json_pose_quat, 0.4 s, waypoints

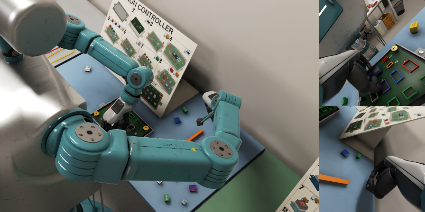R 573 -153 844, 14 -4 -99, 45 89 2, 0, tips 18 38 106, 19 52 108, 7 43 73. L 293 22 821, -1 -4 -100, 100 -1 -1, 15, tips 17 -25 107, 17 -66 109, 6 -44 68. Base. Camera -112 -652 1917, 42 47 -78, 76 -65 1
{"right": {"position": [0.573, -0.153, 0.844], "rotation": [0.076, 0.229, 0.970, -0.005], "gripper": 0.000, "thumb": [0.018, 0.038, 0.106], "index": [0.019, 0.052, 0.108], "middle": [0.007, 0.043, 0.073]}, "left": {"position": [0.293, 0.022, 0.821], "rotation": [0.009, 0.711, 0.703, -0.017], "gripper": 0.015, "thumb": [0.017, -0.025, 0.107], "index": [0.017, -0.066, 0.109], "middle": [0.006, -0.044, 0.068]}, "base": [0.000, 0.000, 0.000]}

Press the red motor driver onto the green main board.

{"right": {"position": [0.573, -0.153, 0.843], "rotation": [0.072, 0.229, 0.971, -0.004], "thumb": [0.018, 0.042, 0.105], "index": [0.019, 0.049, 0.106], "middle": [0.007, 0.044, 0.072]}, "left": {"position": [0.293, 0.023, 0.822], "rotation": [0.009, 0.713, 0.701, -0.016], "gripper": 0.023, "thumb": [0.016, -0.021, 0.107], "index": [0.017, -0.073, 0.108], "middle": [0.006, -0.044, 0.073]}, "base": [0.000, 0.001, 0.000]}
